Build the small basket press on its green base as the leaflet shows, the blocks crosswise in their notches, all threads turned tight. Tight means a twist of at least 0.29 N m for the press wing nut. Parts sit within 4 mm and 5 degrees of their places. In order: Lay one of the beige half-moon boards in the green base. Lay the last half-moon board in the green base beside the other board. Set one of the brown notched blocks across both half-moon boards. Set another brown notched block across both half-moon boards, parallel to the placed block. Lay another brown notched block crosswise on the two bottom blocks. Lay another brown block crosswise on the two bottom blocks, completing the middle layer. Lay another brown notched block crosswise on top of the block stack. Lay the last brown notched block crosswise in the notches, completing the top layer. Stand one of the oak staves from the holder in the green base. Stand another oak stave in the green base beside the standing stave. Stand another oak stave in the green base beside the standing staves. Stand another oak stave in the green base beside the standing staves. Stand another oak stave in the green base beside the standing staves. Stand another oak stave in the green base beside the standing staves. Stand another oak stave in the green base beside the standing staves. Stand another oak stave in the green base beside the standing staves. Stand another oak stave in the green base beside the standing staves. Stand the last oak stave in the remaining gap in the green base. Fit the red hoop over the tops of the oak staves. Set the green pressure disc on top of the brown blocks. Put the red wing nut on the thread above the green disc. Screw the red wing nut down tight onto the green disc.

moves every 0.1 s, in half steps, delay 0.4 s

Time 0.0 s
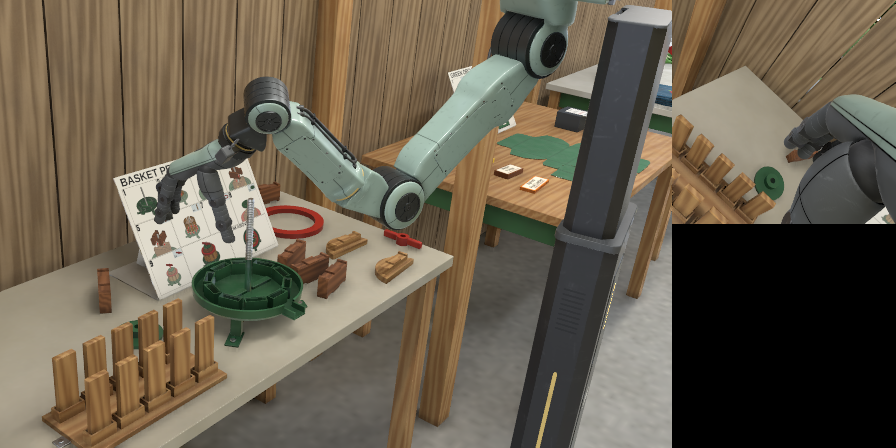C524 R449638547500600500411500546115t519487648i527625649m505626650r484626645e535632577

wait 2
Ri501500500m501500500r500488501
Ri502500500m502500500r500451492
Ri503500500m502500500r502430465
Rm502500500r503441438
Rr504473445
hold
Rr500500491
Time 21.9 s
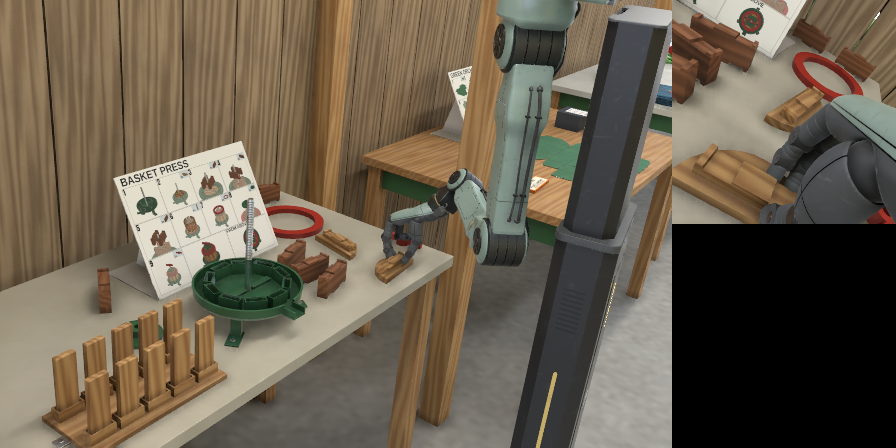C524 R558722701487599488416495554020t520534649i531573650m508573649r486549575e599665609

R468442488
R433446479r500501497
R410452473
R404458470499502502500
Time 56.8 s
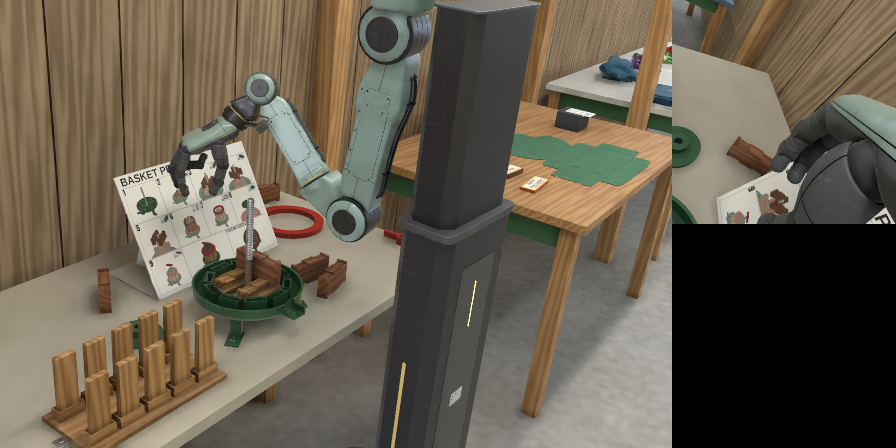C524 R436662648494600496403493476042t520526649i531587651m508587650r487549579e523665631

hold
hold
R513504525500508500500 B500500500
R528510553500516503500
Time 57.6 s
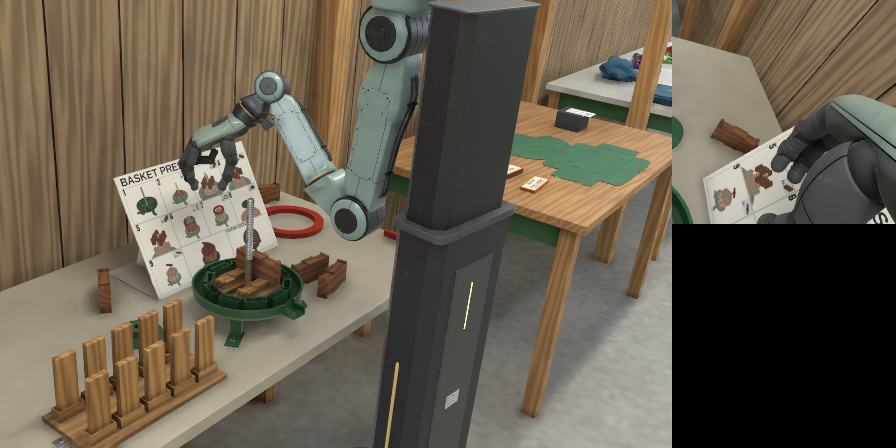C524 R440663658493600497401493486042t520526649i531587651m508587650r487549579e525665633

R554518605502522501500
R553518607502520501500
R551520610503520500500
R548520610503518500500
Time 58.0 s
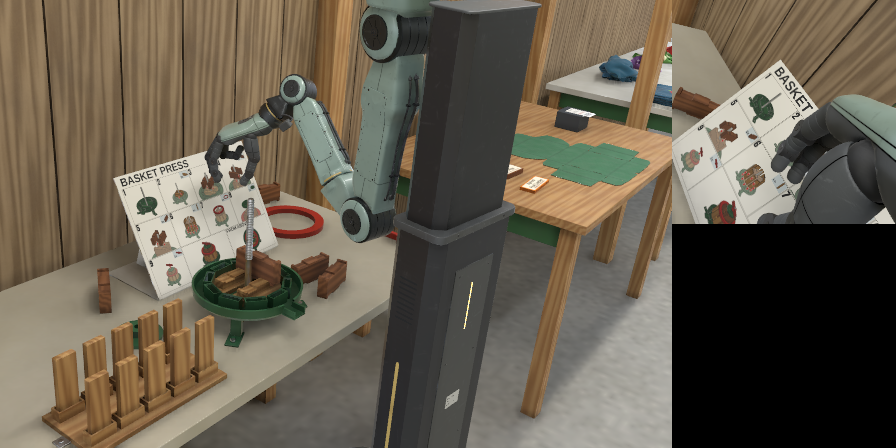C524 R451666679489599499401489506042t520526649i531587651m508587650r487549579e530666631

R543522609504518501500
R538526612504518501500
R532530612503518500500
R525534612503520500500
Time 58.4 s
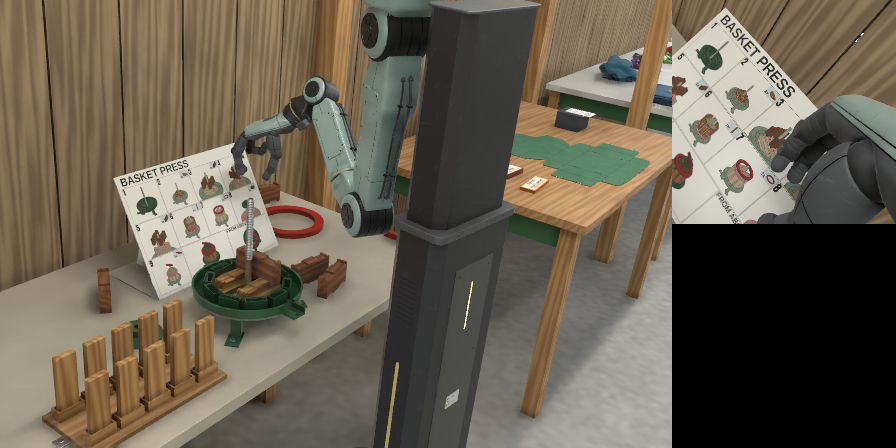C524 R463670703487599500403487521042t520526649i531587651m508587650r487549579e530666635

R517538612504522501500
R510540611504522501500
R504544612504522501500
R498546612506524502500
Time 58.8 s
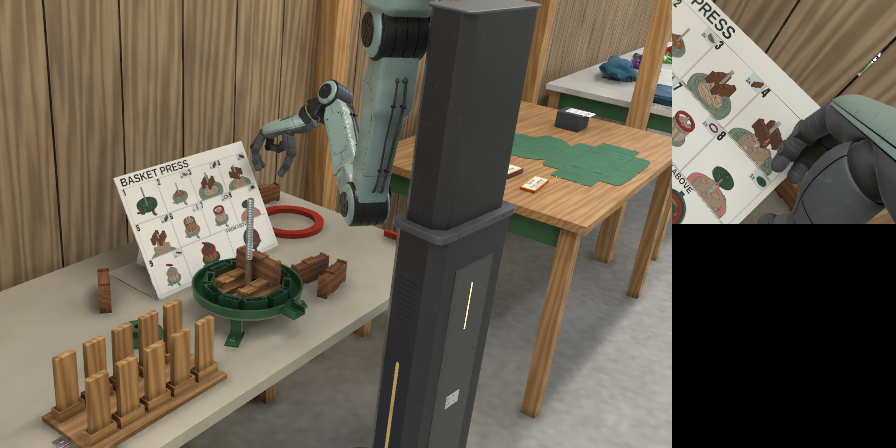C524 R472678731486599503408486536042t520526649i531587651m508587650r487549579e529664648

R491548611506524502500
R487550607506524502500
R485548603506524502500
R485548600506524502500
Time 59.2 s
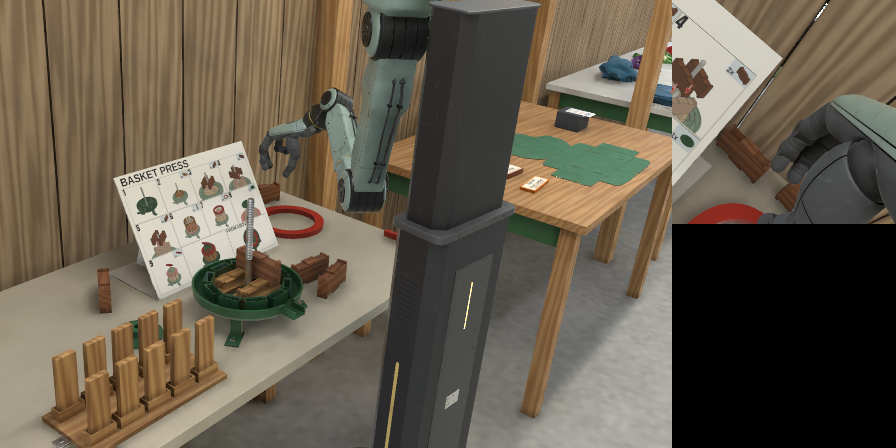C524 R473686753486599506414484549042t520526649i531587651m508587650r487549579e527661657

R484542595506522502500
R485538585506518500500
R486534575506516500500
R488528563504514501500
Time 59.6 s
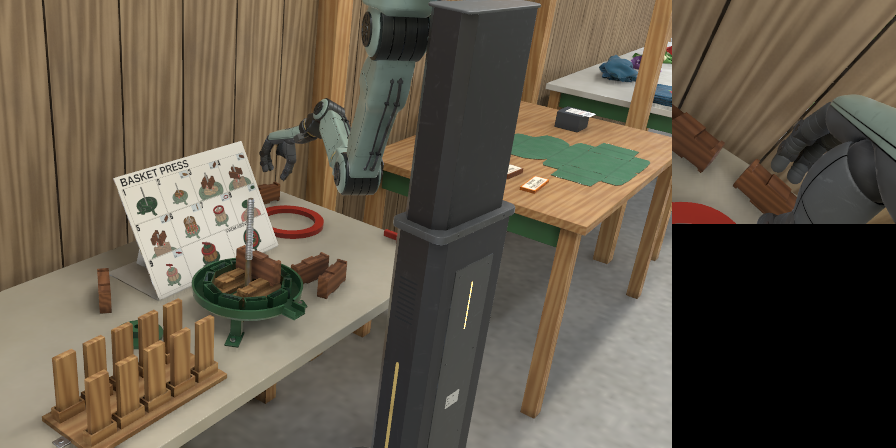C524 R471697776485598510424482563042t520526649i531587651m508587650r487549579e525656670

R489520546504510501500
R493508523
R496500505503502500500
hold
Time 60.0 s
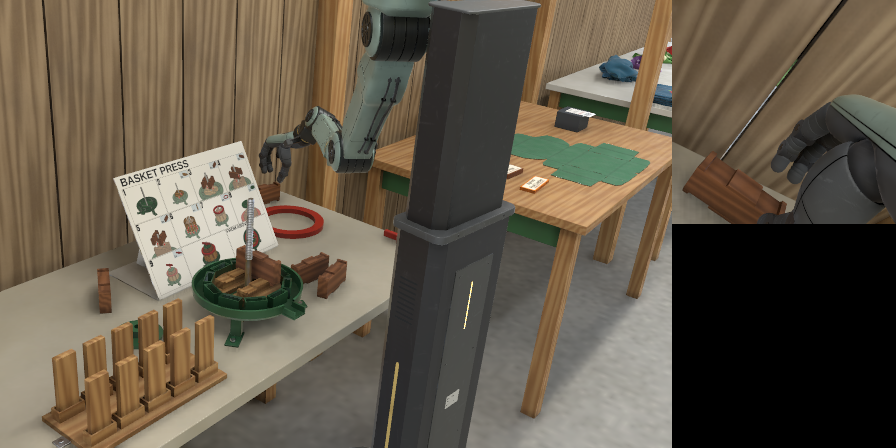C524 R468707796486598514434481573042t520526649i531587651m508587650r487549579e520645687

hold
hold
R500518503i500497499m500499500
R503532503t500504500i500494499m500495500
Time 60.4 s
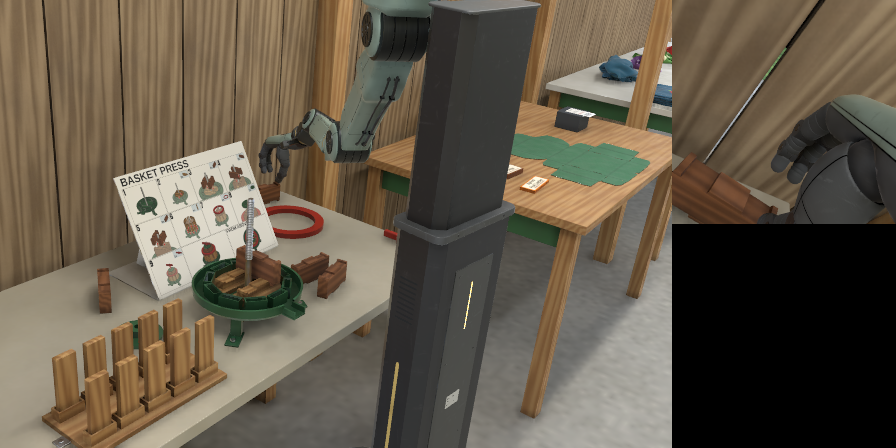C524 R468708799486598515436480574042t520526649i531587651m508587650r487549579e519643689

R503536503i500494500
R502536501502498501500t500504500i500496500m500495500
R500534500t500504500i500495500m500495500
R501532498i500495500m500495500
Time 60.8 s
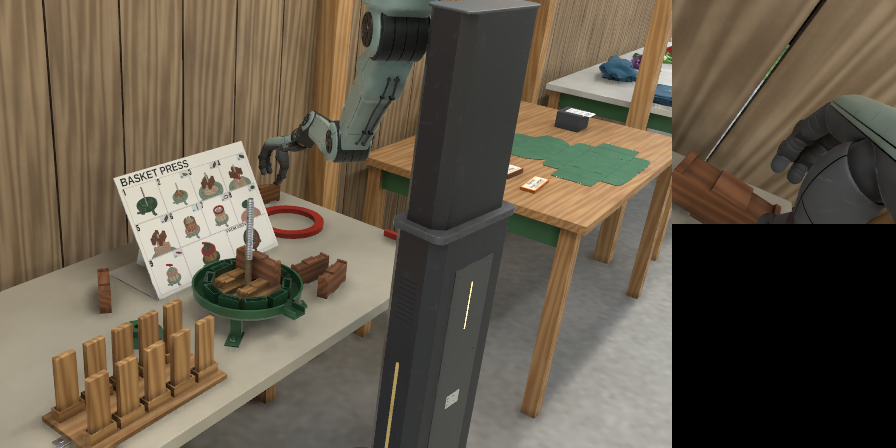C524 R468711800487598515436480574041t520526649i531585650m508587650r487549579e519643690

R498520499t500504500i500495500m500495500
R500506500t499504500i500495500m500495500
Rt499499500i500495500m500495500
Rt500504499i499498499m500498499
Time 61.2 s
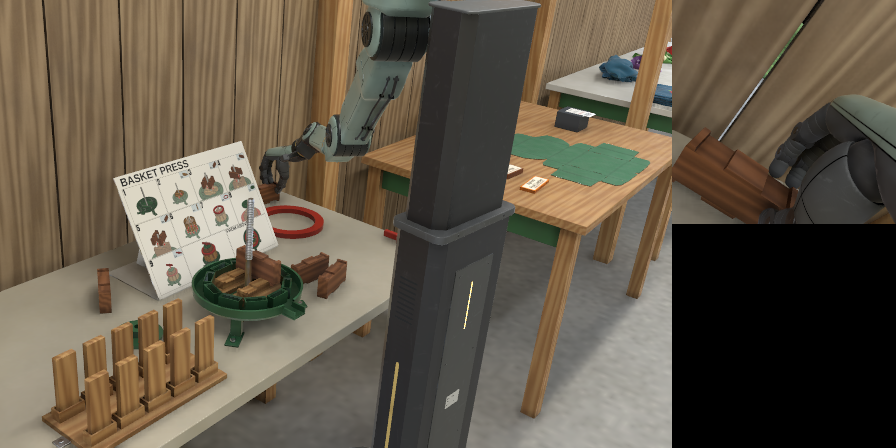C524 R468718800486598516435479573029t520531649i531579650m508580650r487549579e518640693

Rt501516496i498494498m500494497r500500498
Rt503527492i498490496m500490495r500500496
Rt503528491i498487496m500488495
Rt503528491i498486495m499487494r500500497
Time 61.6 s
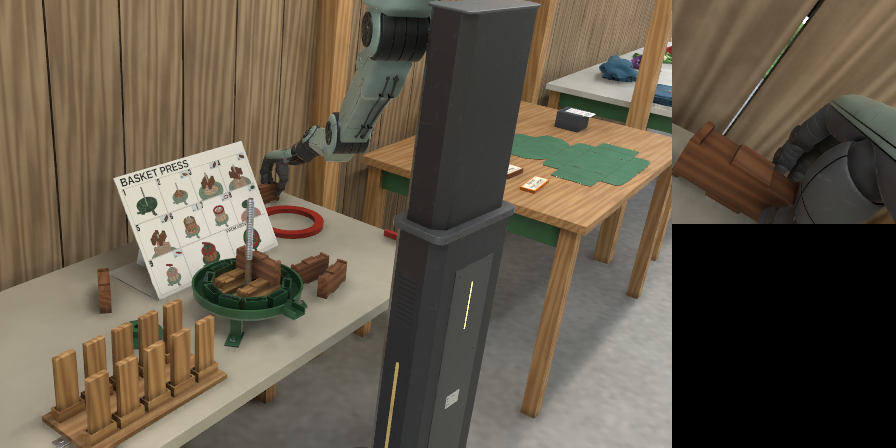C524 R468720800486598516435479573024t519531649i531574650m508575651r487549579e518639694

R500496500r500500497
R499484502r500500497
R500466500r500501497
R501446498r500501497
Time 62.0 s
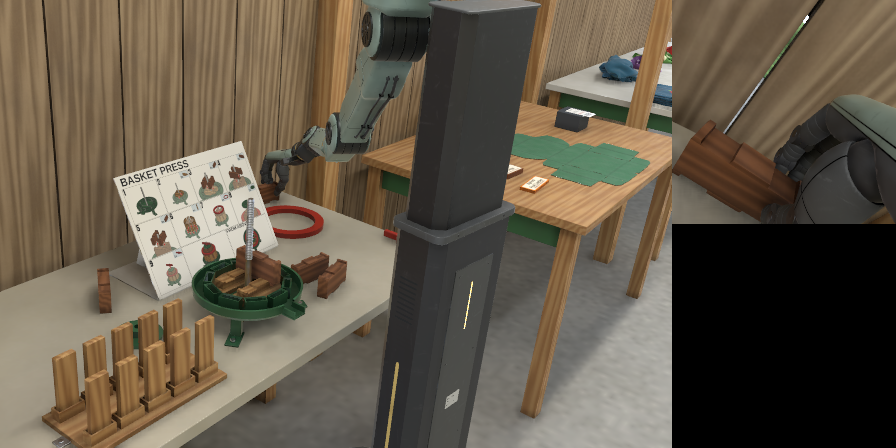C524 R468720800486598516435479573021t520535648i530574650m508575650r487549575e518639694

R505432494498496499500
R520414486498482499500m500488496r500501497
R535404472498470499500
R536406452497462500500
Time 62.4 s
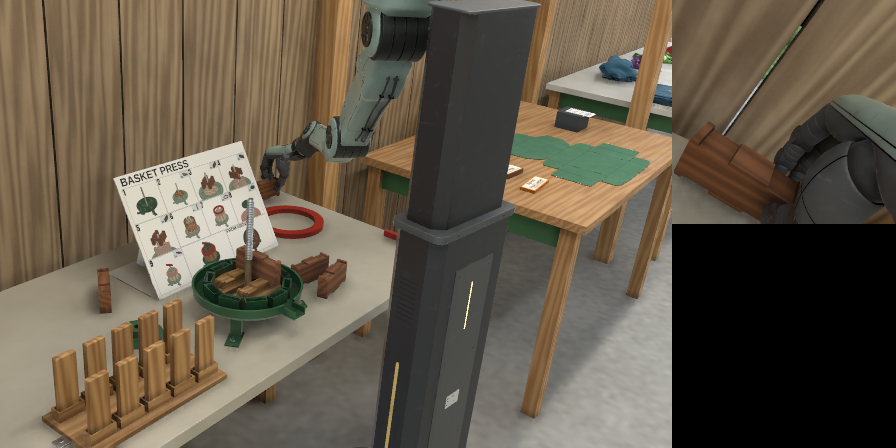C524 R468715800486598516435479573020t520534649i530574650m508574649r487549572e518641692

R529414430496460499500m499488495r500501498
R519424414496460499500
R508434402496460499500
R498446395496464499500
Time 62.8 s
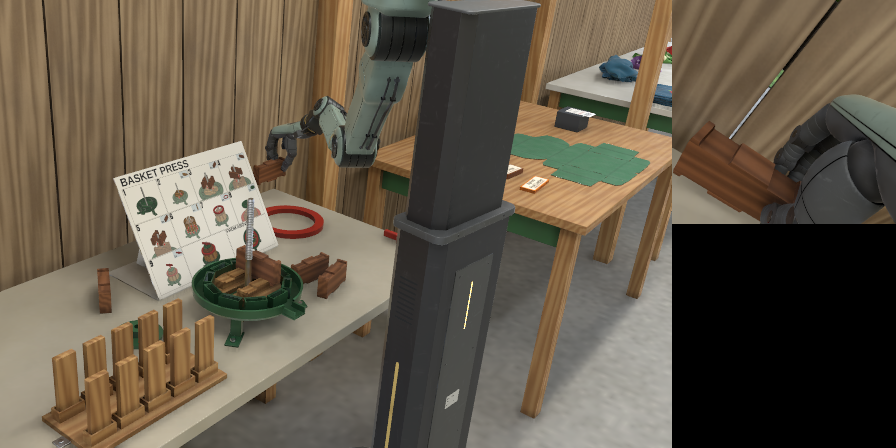C524 R473696795485598514424480562020t520534649i530574650m508574650r487550569e522645688

R493456391496468499500
R487462386494470500500
R480466385494472500500
R475470386496474499500
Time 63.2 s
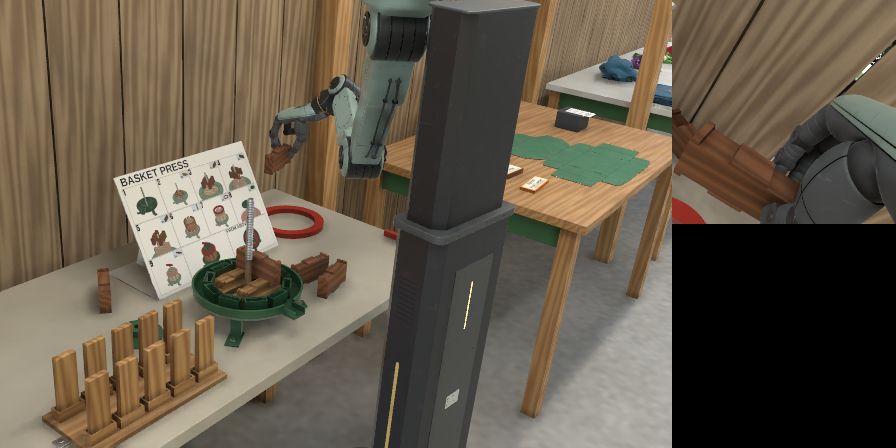C524 R476680775483598509409481538020t520534649i530574650m508574649r486551567e527650681

R472474386496478499500
R466476386496482499500
R462476388497486500500
R456476388496488502500
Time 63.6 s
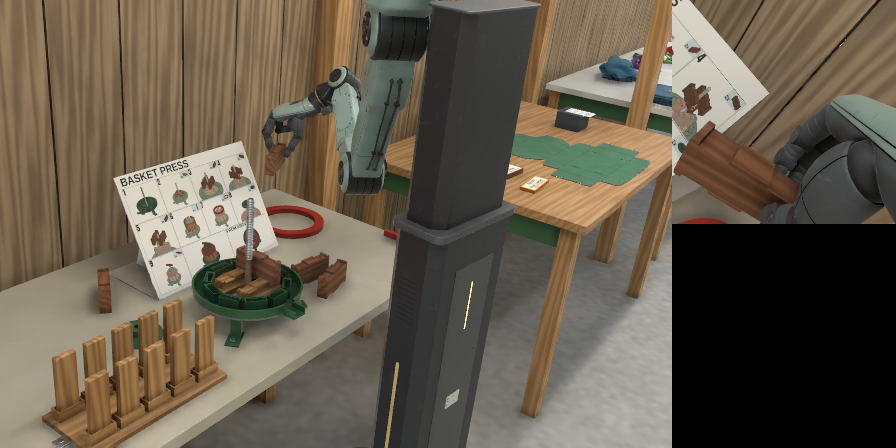C524 R473672749482598504403482518020t520534649i530574650m508574649r486551567e527656671

R452478390496492502500
R448478392497496500500
R444478393
R440480395
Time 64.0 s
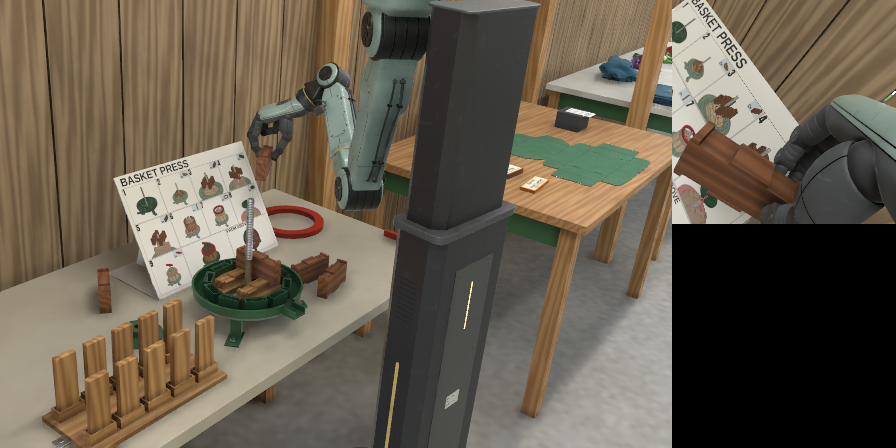C524 R466666724483599502402483507020t520534649i530574650m508574649r486551567e526660659

R440482395
R441488394
R445496392497496503500
R454508391499488502500
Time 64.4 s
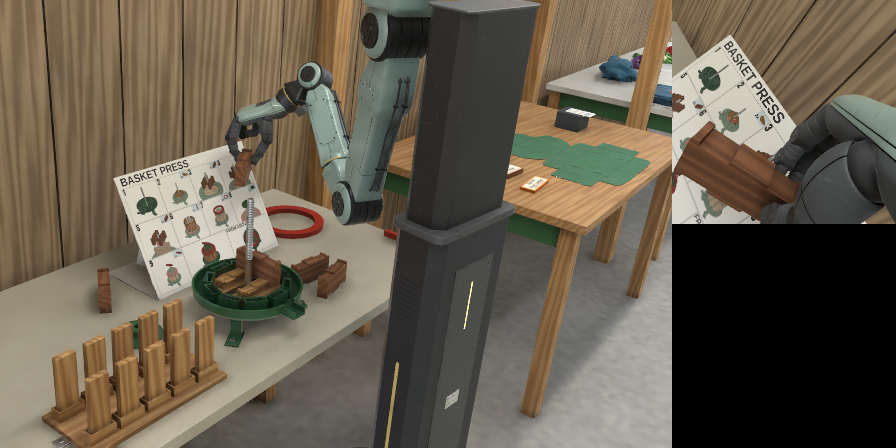C524 R454661701483599501402483505020t520534649i530574650m508574649r486551567e524664646

R464520389497480500500
R479536392497470500500
R497550397497458500500
R513560405497452500500
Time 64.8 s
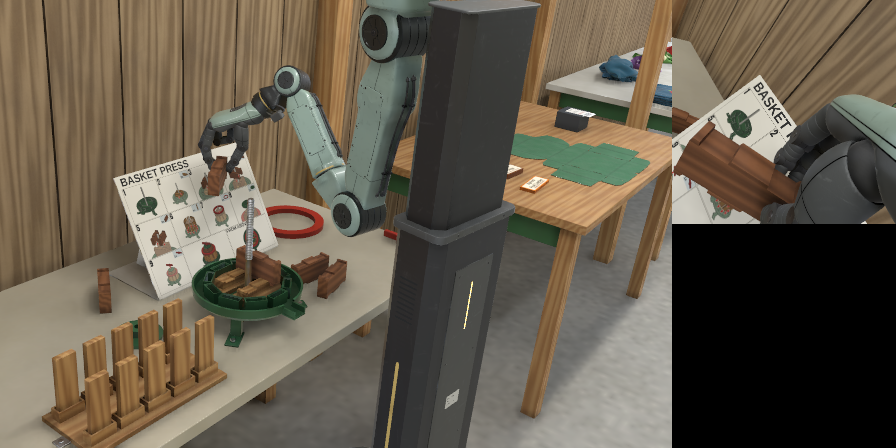C524 R441659677483599500401483503020t520534649i530574650m508574649r486551567e525665636

R522564416497448500500
R532566427497446497500
R536566434497444497500
R539566439497444497500
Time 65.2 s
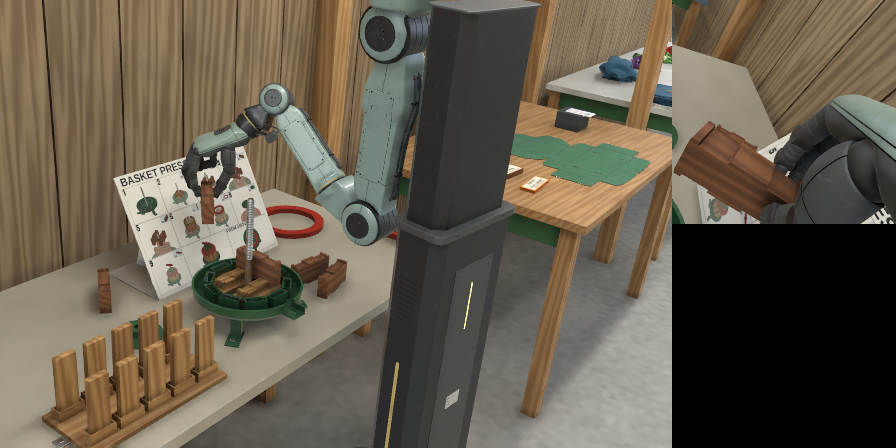C524 R438668653485599496404485478020t520534649i530574650m508574649r486551567e531666628

R541564446498446499500
R535550459498458499500
R524534473498472499500t502528490i499487496
R512518486498484499500
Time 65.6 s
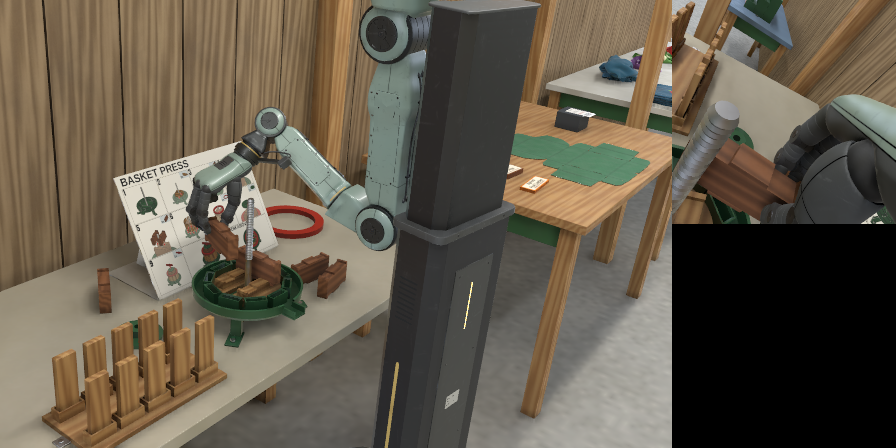C524 R446683637490599490420486441020t520534649i530574650m508574649r486551567e538666624

hold
hold
hold
R500502500498502499500
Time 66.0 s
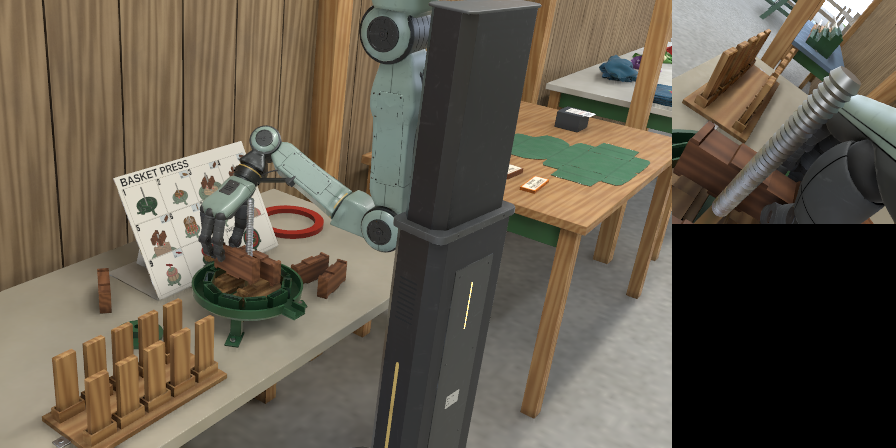C524 R452693629494599488440487421020t520534648i531574650m508574649r486551567e541666622

R500506500
R500510500499502502500
R501514498499504502500
R501514498
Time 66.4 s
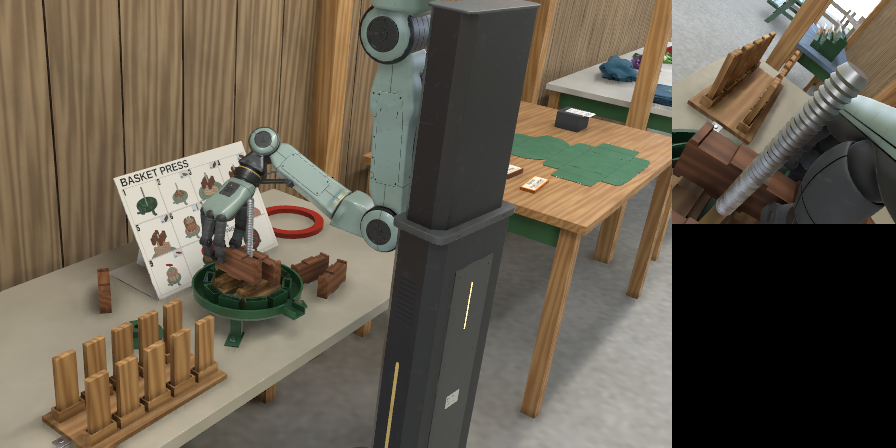C524 R452693629494599488440487421020t520534648i531574650m508574649r486551567e541666622

R501514498
R500514500
R500514500
R500510500
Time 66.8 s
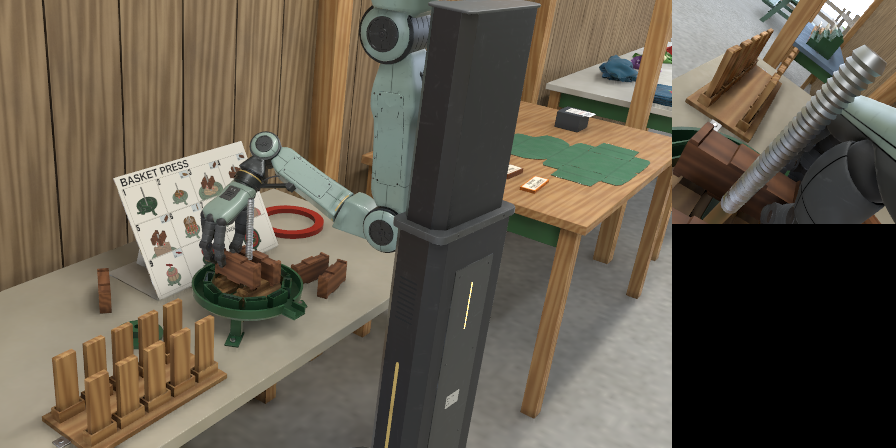C524 R453696628494599487439486422020t520534648i531574650m508574649r486551567e542666622

R500506500
hold
hold
R500502500t502521494i498491497m499491497
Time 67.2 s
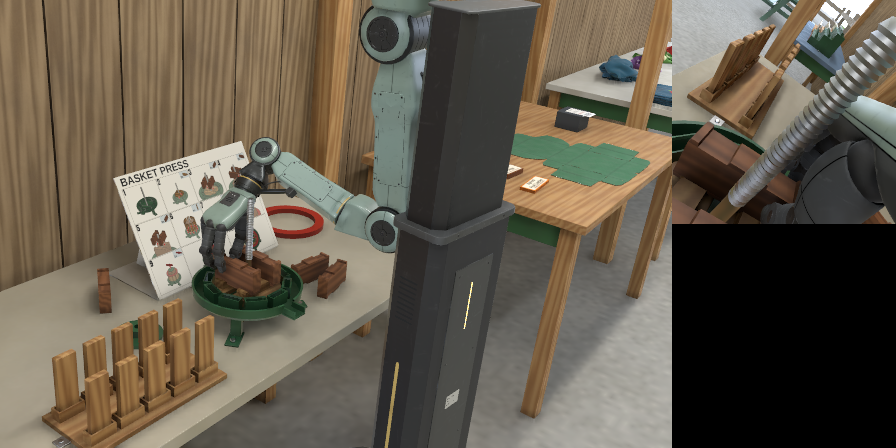C524 R453699628494599487439486422020t520534648i531574650m508574649r486551567e543665621

Rt501507498i499497499m500497499
Rt500499500i500501500m500501500
hold
Ri500501500m500501500
Rt500499500i500501500m500501500
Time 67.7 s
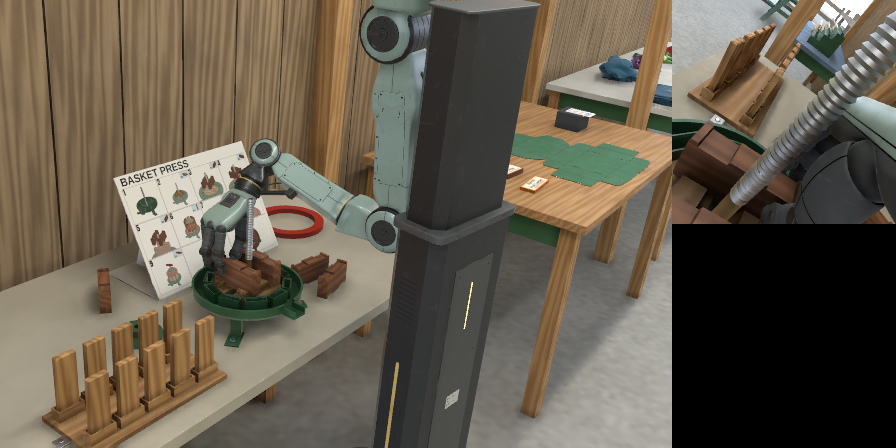C524 R452699628493599487439486422020t520534648i531574650m508574649r486551567e544665621

Rt500498500i500503500m500503500
Rt500494500i500508500m500508500r500499504
Rt500492500i500510500m500510500r500499506
Rt500495500r500499507
Rr500499507
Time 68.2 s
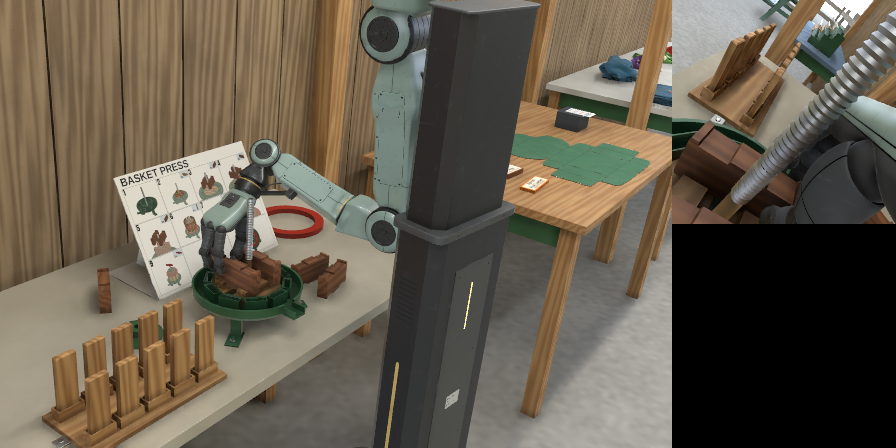C524 R453700628494599487439486422025t520532649i531576650m508577650r486551567e544665621

Rr500499506
Rt500501500r500499504
Rr500499502
R500496500r500499501
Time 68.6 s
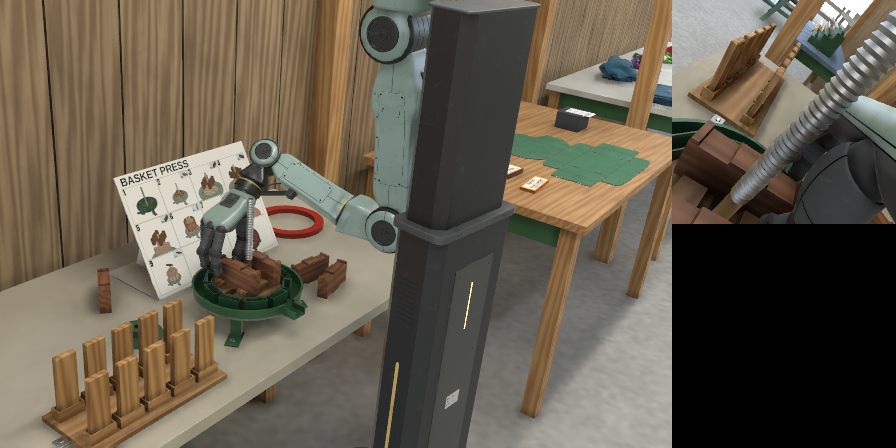C524 R453700628494599487439486422042t519525649i531586650m508586650r487550574e544665621

R500478500
R500462500
R500454500
R500456500
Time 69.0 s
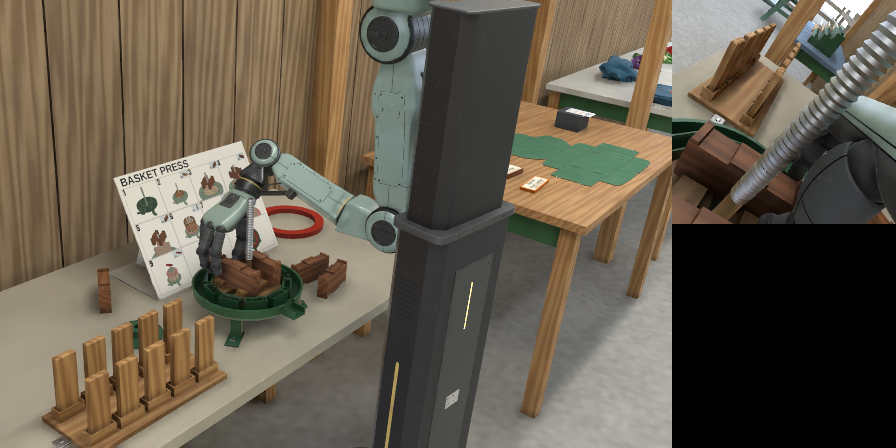C524 R453699628494599487439486422042t520526649i531586650m508587650r487549579e544665621

R500474500
hold
hold
hold
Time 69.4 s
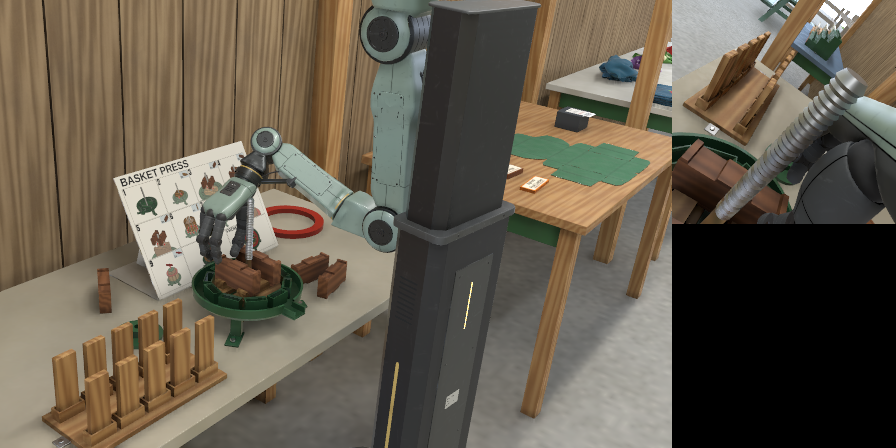C524 R453691628493599487439486422042t520526649i531586650m508587650r487548579e542666622

R500496500
R500484500e501484498
R500468500e501466498
R500456500e500458500
R500448500e499460502
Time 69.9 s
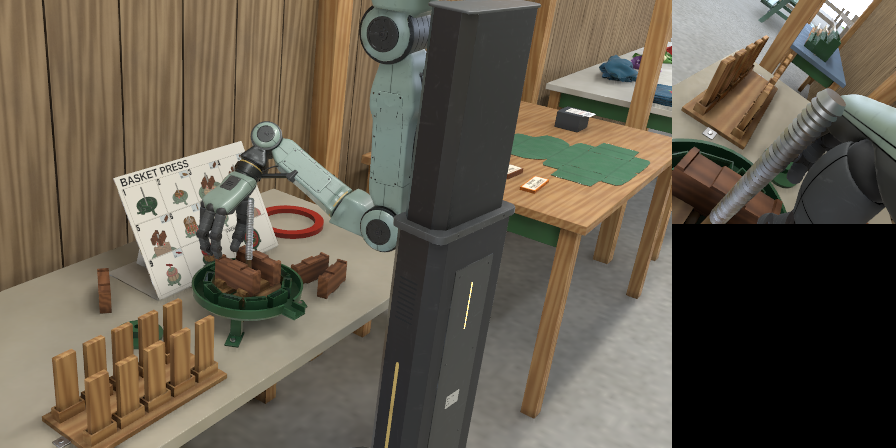C524 R453689628494599487439486422042t520526649i531586650m508587650r487548579e541666622

R500450500e499460502
R500458500e500460500
R500462500e501460498
R500462500e501460498
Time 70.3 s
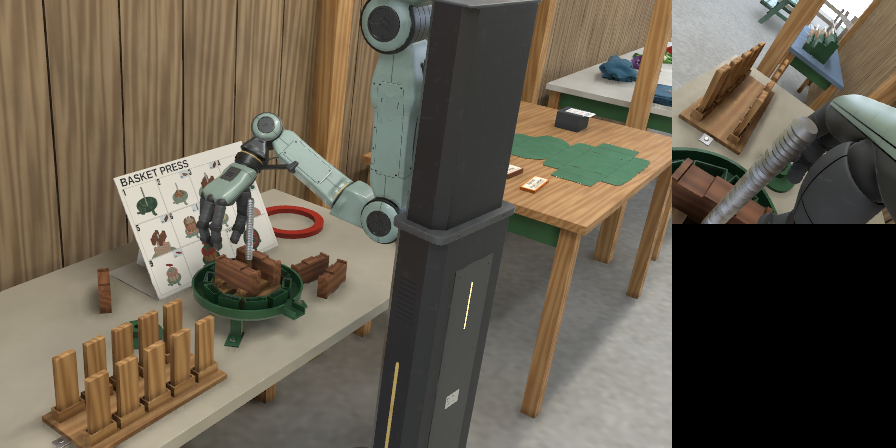C524 R453682628494599487439486422042t520526649i531586650m508587650r487548579e541660623

R500464500e501460498
R500474500e505460497
R500488500e505476497
hold
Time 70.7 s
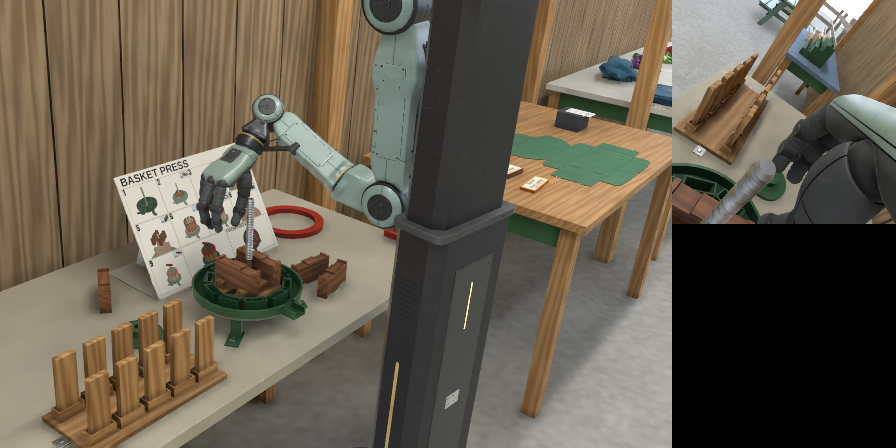C524 R453672628494599487439486422042t520526649i531586650m508587650r487548579e540651623

hold
hold
hold
R477514496504506501500
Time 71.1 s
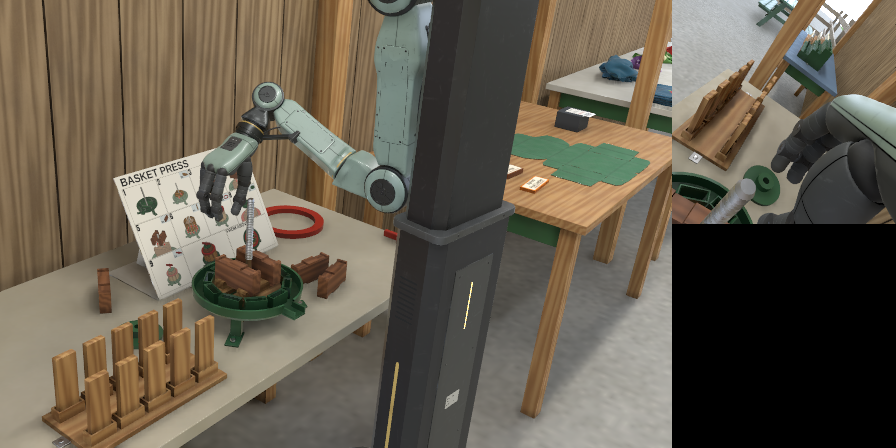C524 R453667628494599487438486422042t520526649i531586650m508587650r487548579e541643622

R450530494510512501500
R426546491514518499500
R407556488517524499500
R398560486520526499500
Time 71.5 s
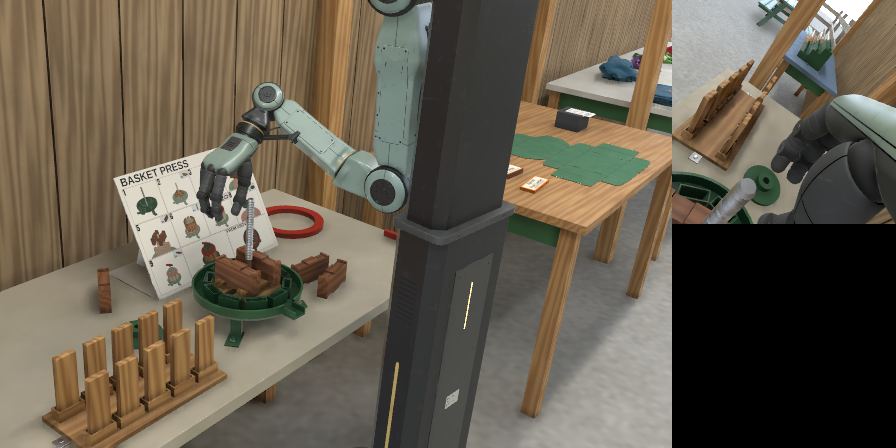C524 R452667628493599487438486423042t520526649i531586650m508587650r487548579e541643622

R398560486520526499500
R400560485518526500500
R401560486518524500500
R400560487518524497500
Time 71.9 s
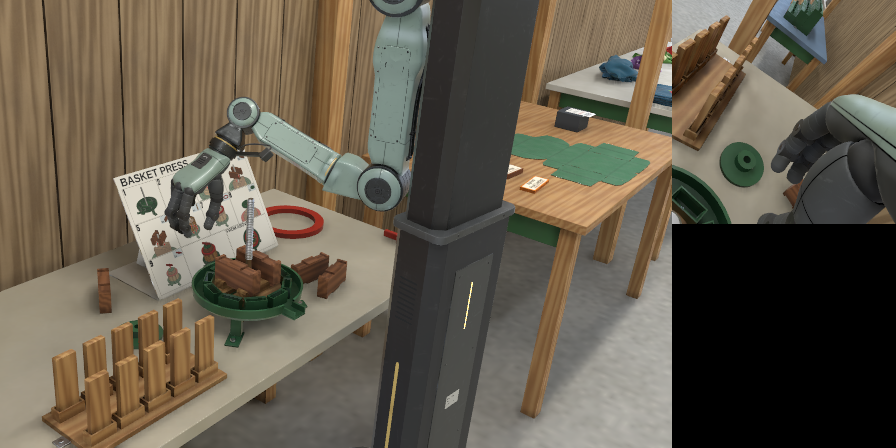C524 R434678627495600500427496432042t520526649i531586650m508587650r487548579e537643626

R403558487518524497500
R410552488517522496500
R420548489514520496500
R427542490513518498500
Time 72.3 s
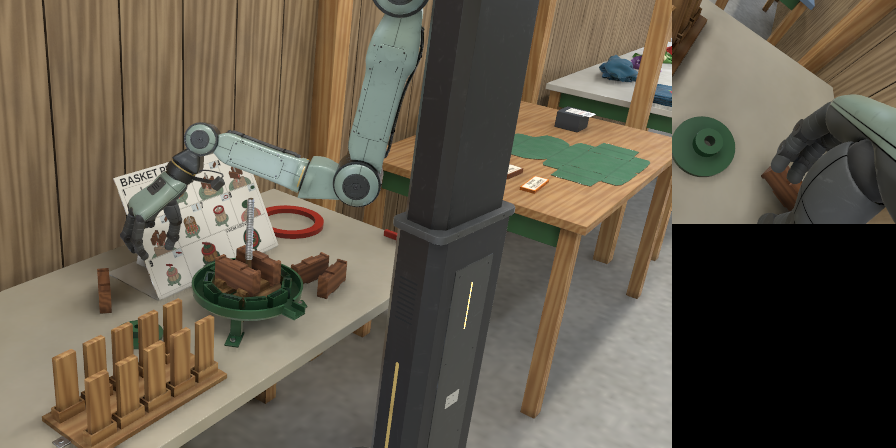C524 R412692625500599515416508447042t520526649i531586650m508587650r487548579e523643628

R440536493510514498500
R454526495508510499500
R477512496
hold
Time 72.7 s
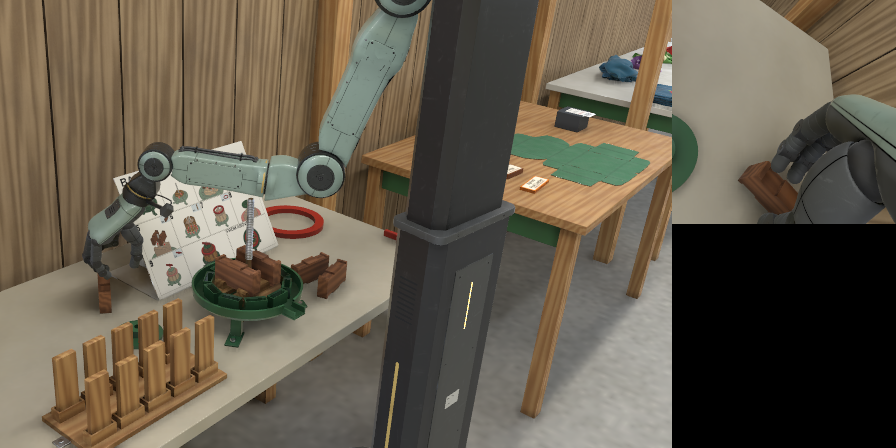C524 R394703623509596525409518463042t520526649i531586650m508587650r487548579e503639626

hold
hold
hold
R499518502i500499500m500499500
